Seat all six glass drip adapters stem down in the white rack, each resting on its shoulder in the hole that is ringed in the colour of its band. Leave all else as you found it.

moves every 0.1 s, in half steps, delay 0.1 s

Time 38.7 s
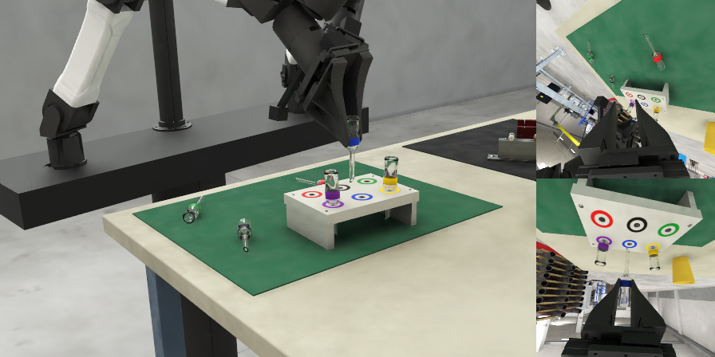C517 R529560465543568440578505562019 L516550512472570435586548515032

R514514492492500497500 L541486525521510527500
R507514496496500499500 L532486519515508521500
R504514501 L522492514510506516500
L514496509506502509500
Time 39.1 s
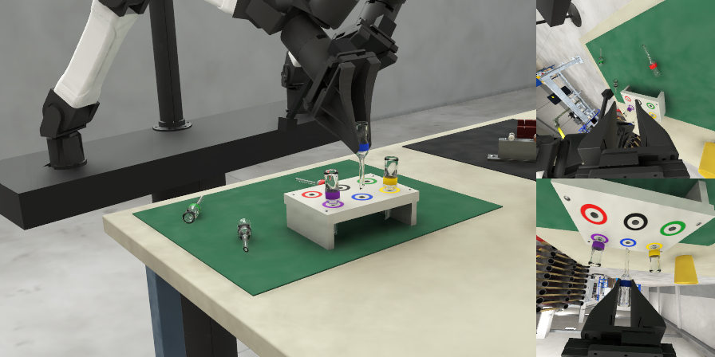C517 R531562464544564437578507562019 L523547516456571446578561517032

L506500503
hold
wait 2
R500508500
R500510500
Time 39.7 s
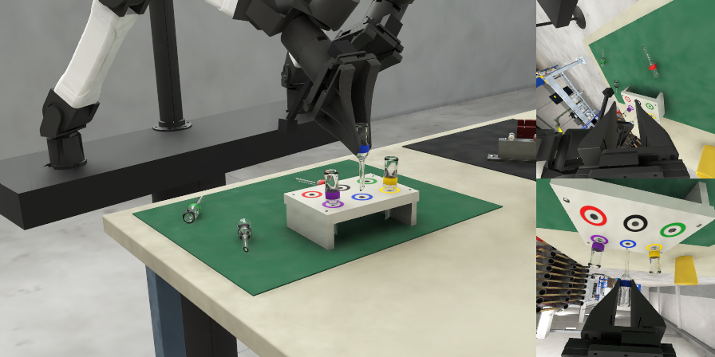C517 R531563464544564437578507562019 L524547517454571447576562517032

R501516501
R503518500
R501520499497500500500
R500518500
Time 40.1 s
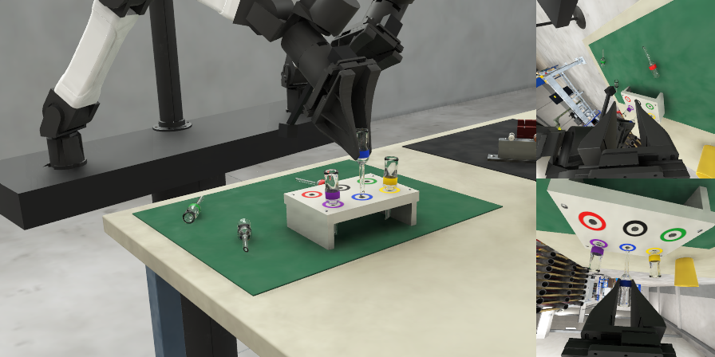C517 R531565464544564437578507562019 L524547517454571447576562517032

R499520501499498499500
R501520501
R503516506
R501506501
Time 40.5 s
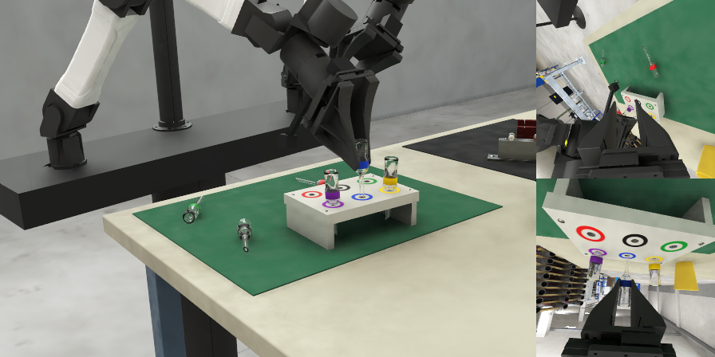C517 R531569464545563437578507562019 L524547517454571447576562517032

hold
R500502500
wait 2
R503506503
R501512501
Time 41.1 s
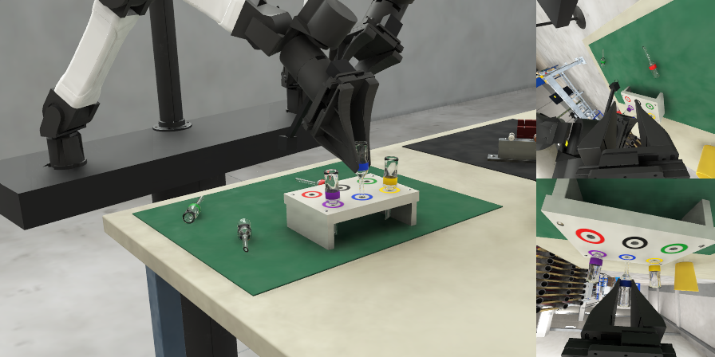C517 R531569464545563437578507562019 L524547517454571447576562517032

R501522499
R501532501
R503538506500498503500
R500538500
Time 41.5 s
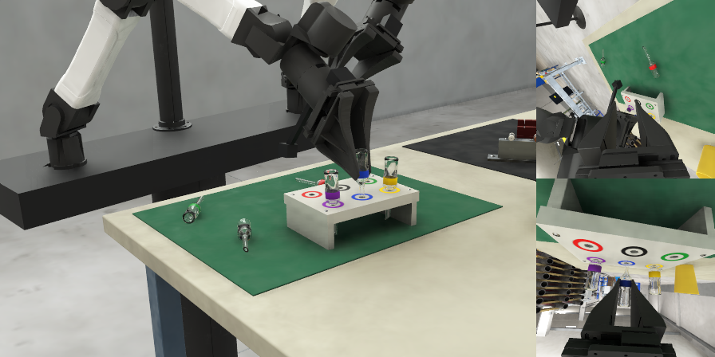C517 R531572464545563436578507562019 L524547517454571447576562517032

R500532500
R501524501
hold
R500514506
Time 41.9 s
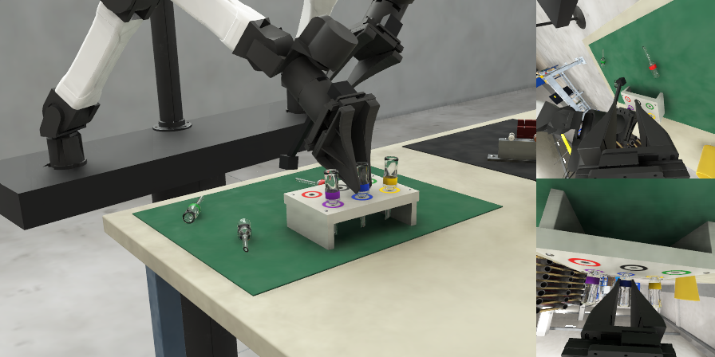C517 R531577464545562436578508562019 L524547517454571447576562517032

R500514506
hold
R497514503501500501515
hold
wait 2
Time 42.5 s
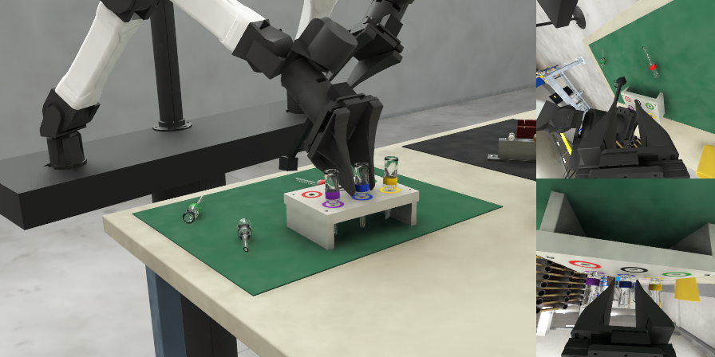C517 R531577464545563436578508562034 L524547517454571447576562517032

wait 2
R497500506 L501500504501502501512
R493490513 L506496509500502500500
R485476525 L507494516
R480464539501500501500 L511488523
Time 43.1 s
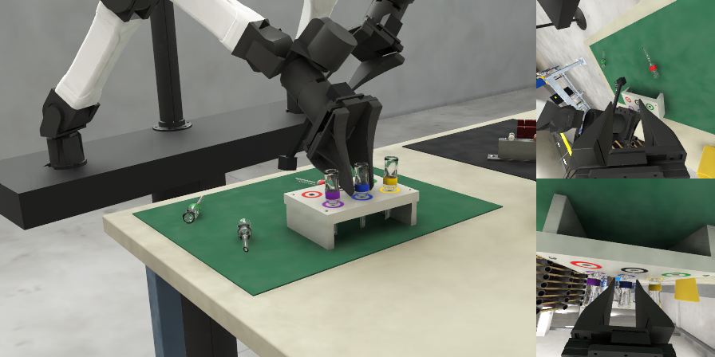C517 R530577465544563436578508562034 L525546518454571447576562517044

R477466556507498504500 L515486530
R475480572510496507500 L517484531
R470502587514492512500 L517486531
R466518597517490514500 L515488533
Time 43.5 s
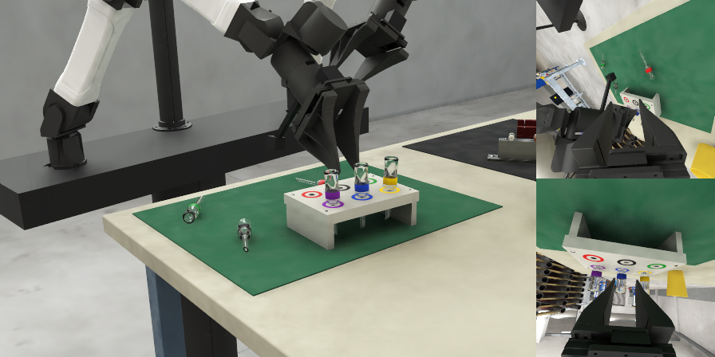C517 R526572475543567440577508564034 L527545523454571447577562517044

R465524598520490517500 L515490533
R465522598520488517500 L515490533
R467520599518488516500 L515488530
R467518599518490516500 L514488531501500499500
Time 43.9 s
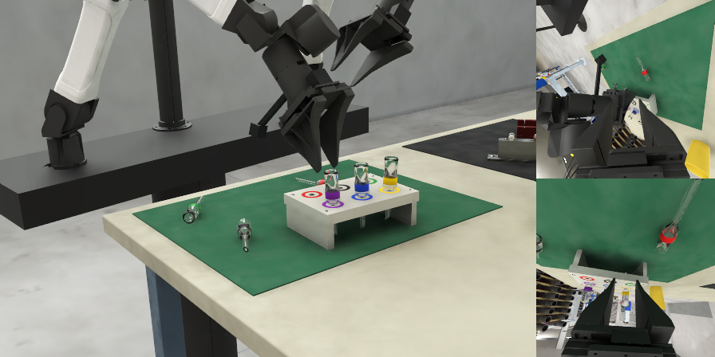C517 R519577494540578452571508570034 L531543529454571447577562517044

R470518596517490514500 L514490531
R470516587515490513500 L514490528
R476512568513494510500 L511492523
R484506544508496509500 L507494516
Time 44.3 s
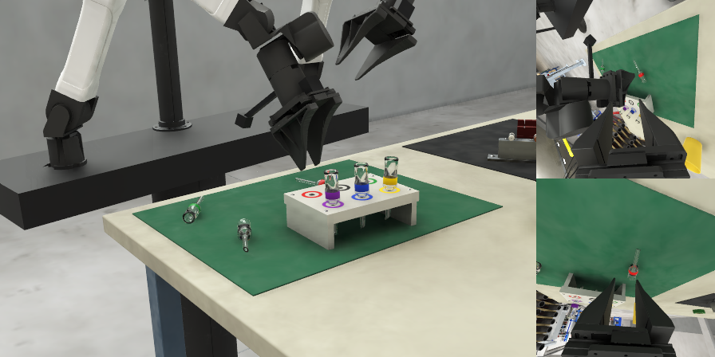C517 R513581512534587464564506576034 L533542535454572448577561517044

R491502522
L501496504
hold
hold
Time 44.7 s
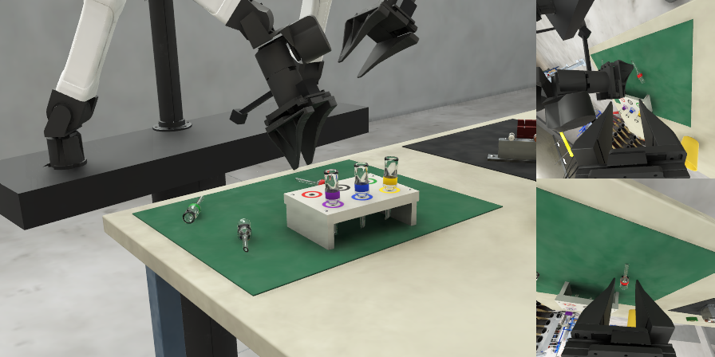C517 R511582518532589467563506578034 L534541536454572448577561518044

hold
R501506501
R500514500501500501500
R501526499
R501538496
R502540493501502501500
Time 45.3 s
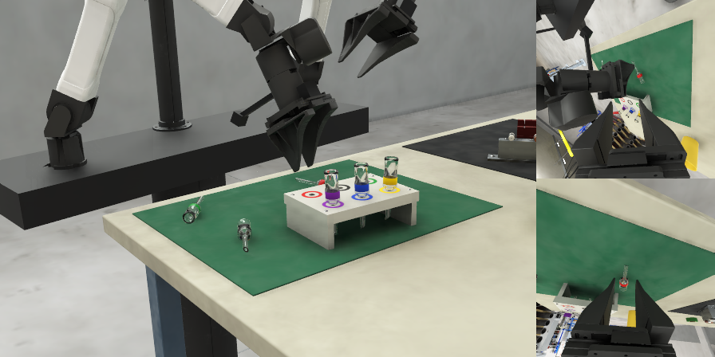C517 R512584517531589468563506578034 L534541536454572448577561518044

R500534494
R500524494
R500516497501500501500
R500510497
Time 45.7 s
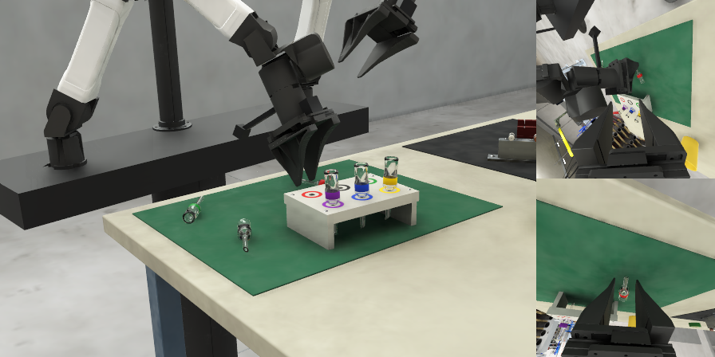C517 R512590516531589468563506577034 L534541536454572448577561518044

hold
hold
R500506497500500500472
hold
hold
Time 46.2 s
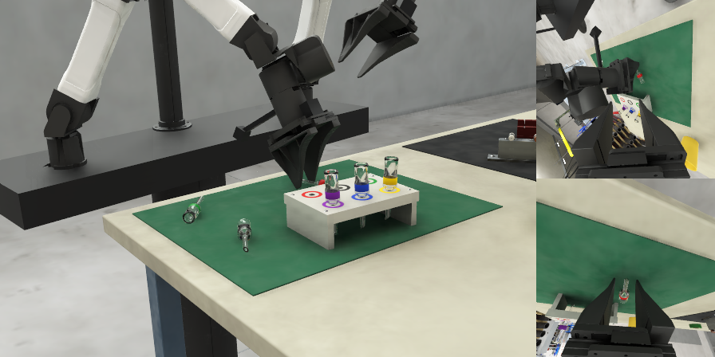C517 R512590516531590468563506577032 L534541536454572448577561518044

hold
hold
hold
R497506497501500501497
hold
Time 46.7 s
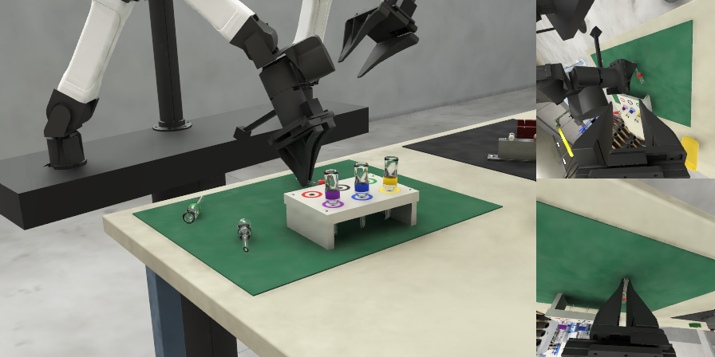C517 R512590516531589468563506577006 L534541536454572448577561518044

hold
R499506499500500503505
hold
hold
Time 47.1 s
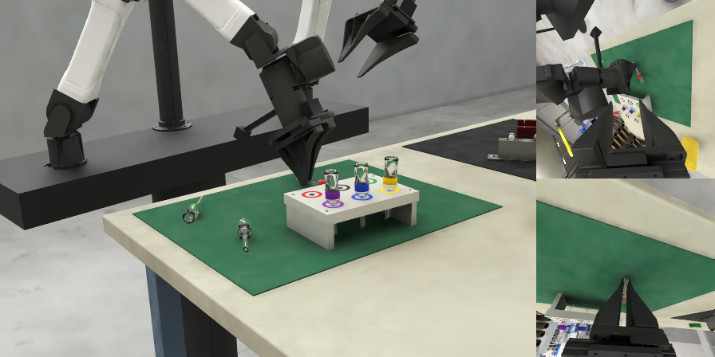C517 R512590516531590468563506577006 L534541536454572448577561518044

R496494499500500500500 L506496503
R497482503499500499500 L513496502
R496464499494498494500 L510498490500502500500
R496452499487496487500 L502502473
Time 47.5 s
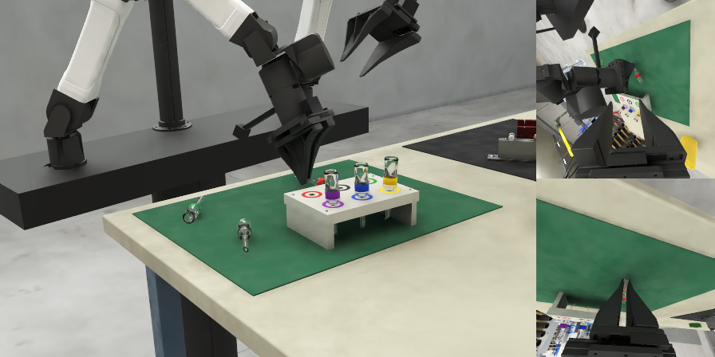C517 R512588516531589468563506578006 L536541537454572448577561517044

R500450497482494479500 L486510457501500501500
R504456493476492473500 L467516446
R504462490475492471500 L454522441
R502464487474492470500 L453526443
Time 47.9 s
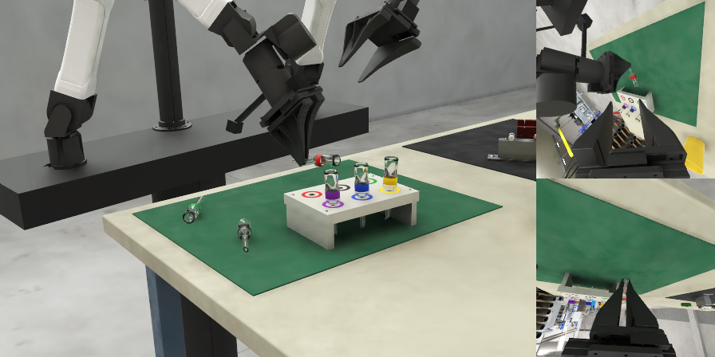C517 R512580515546579459560507579006 L532543528454572448577562517044

R502464487471492470500 L456532446499500501500
R503464486471492470500 L458536446
R504464487474492470500 L460540450
R502464487476492473500 L461540457
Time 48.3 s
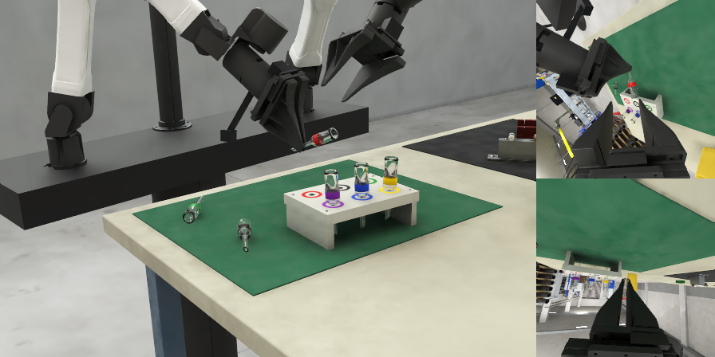C517 R513574513563560450557509581006 L523549517453571448577562517044

R500470492481494480500 L469534468
R500478494486496486500 L479524478
R500486497492498491500
hold
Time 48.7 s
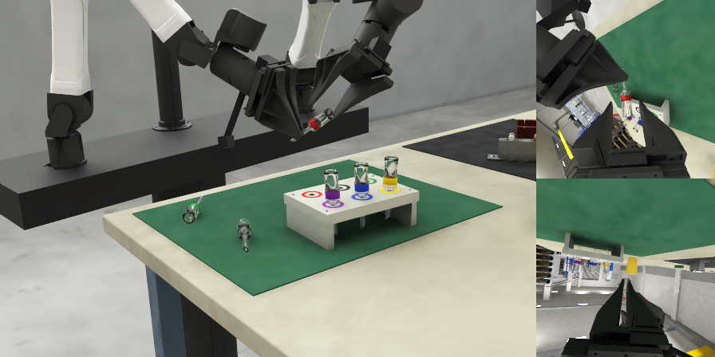C517 R513569511571545446555511583006 L518555512453571448576562517044

hold
hold
L497506494
L495508489
L492510486499498501500
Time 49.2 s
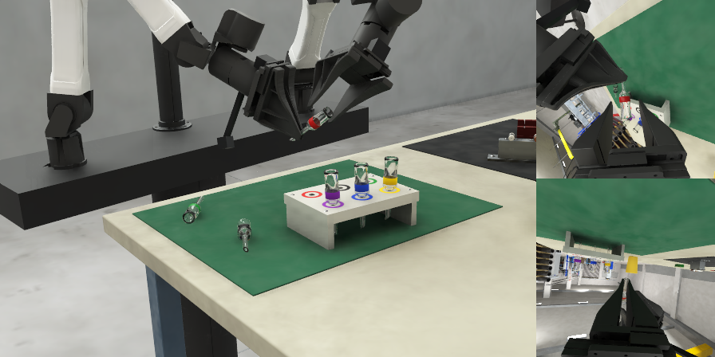C517 R513569511571545446555511582006 L518555511453571448576562517044

L490512484
L490516487501500501500
L489520491
R501494501 L490518493
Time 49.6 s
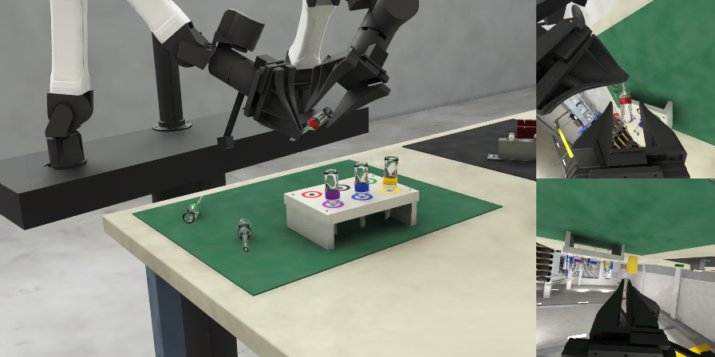C517 R513569511571545446555511582006 L516557509453571448576563517044

L494512494
hold
hold
hold
L499506499500498500471
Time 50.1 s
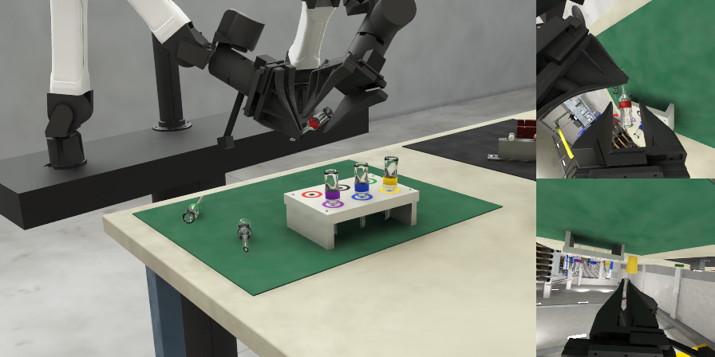C517 R513569511571545446555511582006 L515558508453571448576563517044

hold
hold
L501504501501500499500
hold
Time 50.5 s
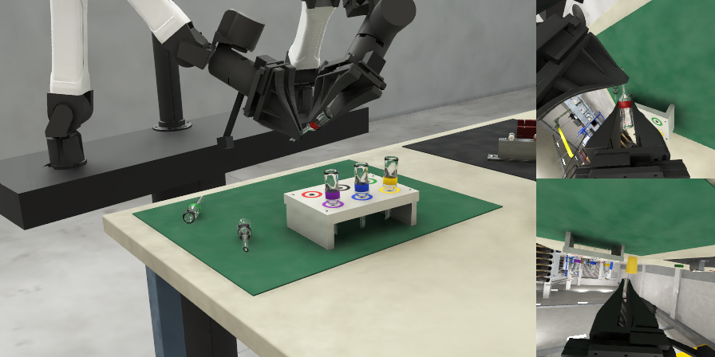C517 R513570511571545446555511583006 L515559508452570447575564517019

L499502501501500499494
hold
hold
R503492500497500497526
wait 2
R500496500
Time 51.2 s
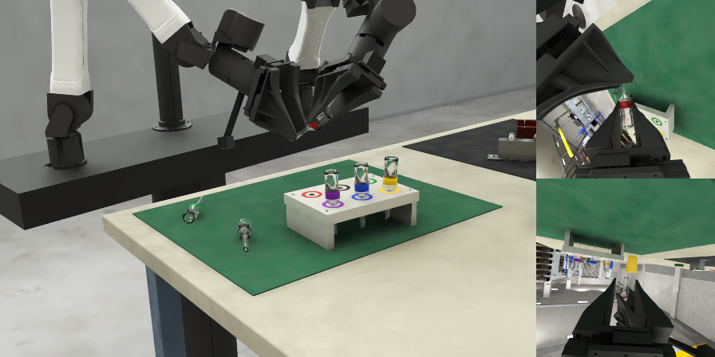C517 R513569511572544446555511583032 L515559508452570447575564517019

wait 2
R493492507
R484490510500502500500 L500504500
R474490505503504500500 L499502493497500494500
R466492494507510502500 L499500484493500490500
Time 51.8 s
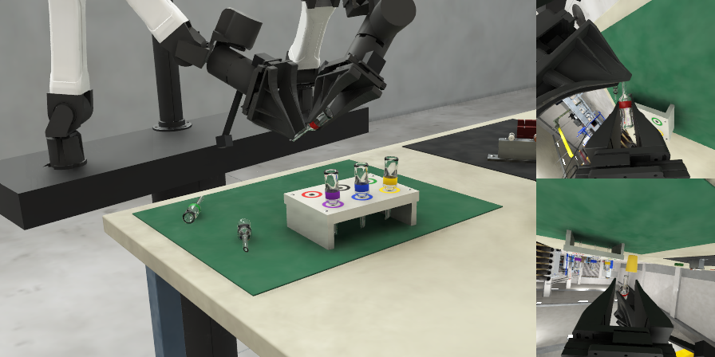C517 R512568512572544446556511582032 L515559508452570447575564517019

R461498474513516504500 L496496470488500481500
R461506448518522507500 L494492456482502476500
R463514430522528509500 L494488445476502473500
R467516426525528509500 L494488439475500471500
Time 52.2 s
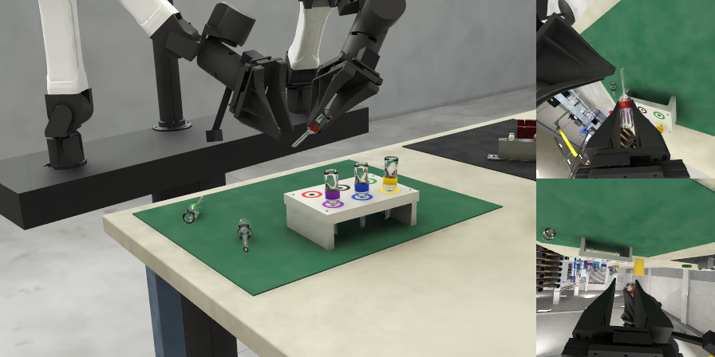C517 R505568507565550443563506577032 L514559503460572442582556513019

R470518426527528507500 L494490439476500470500
R469522425525528509500 L492490438476500470500
R466522425527530510500 L491488439476500470500
R464520426527530510500 L490488440476500470500
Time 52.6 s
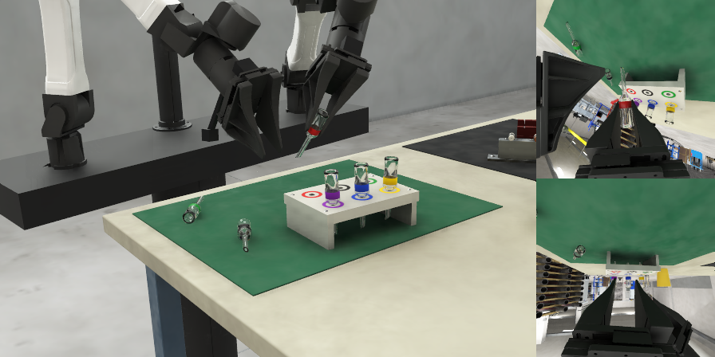C517 R499572492549564441577499564032 L513556491475568431592539505019

R467516426527528507500 L491486442475500469500
R467518426525528506500 L491486439475500469500
R469518425524528507500 L491486439475502471500
R467518426525528509500 L491488442475502471500
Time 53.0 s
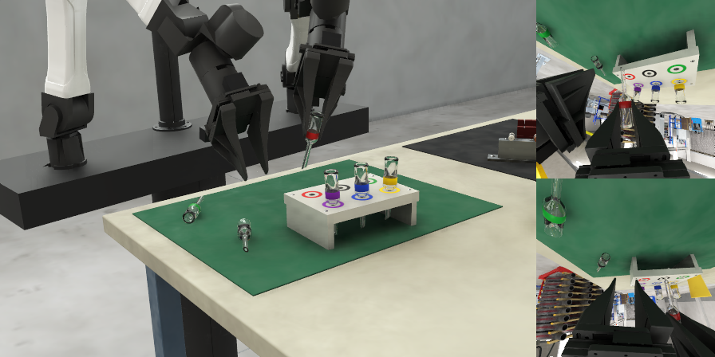C517 R492575478534577445588494546032 L512554480489561421598518501019

R469516425527528507500 L491492450479500473500
R467516426527528507500 L492498460483500480500
R467516429524528507500 L495504474489500489500
R470514434521526507500 L496512487493500493500
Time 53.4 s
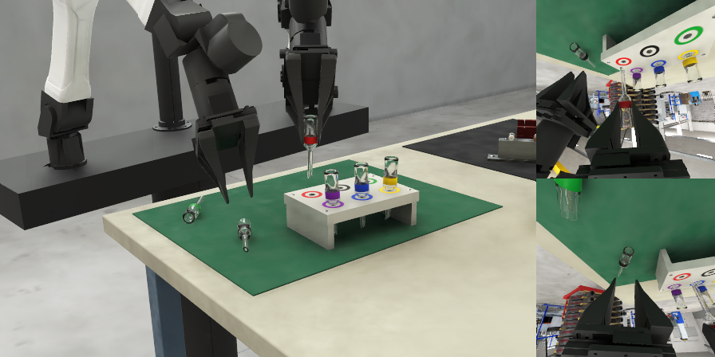C517 R486578463519587454596494527032 L511553470499550414600501499019

R475512452517520506500 L499514493
R485510467513514504500 L499516499
R492506483
hold
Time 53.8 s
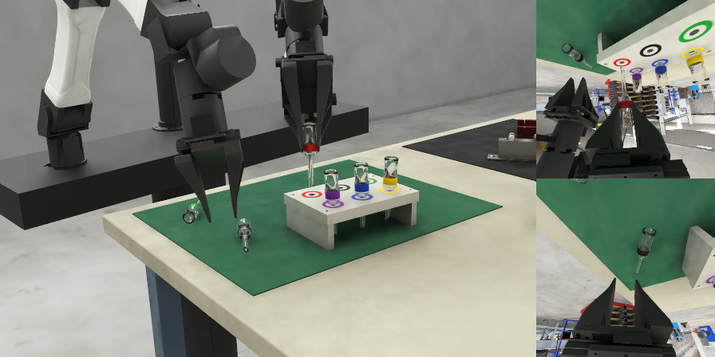C517 R481580453509593463599496513032 L510555469500548412600498499019

hold
R501502499
L499498499
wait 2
L500500497
L500504497499500499500
L496508499
L501516499
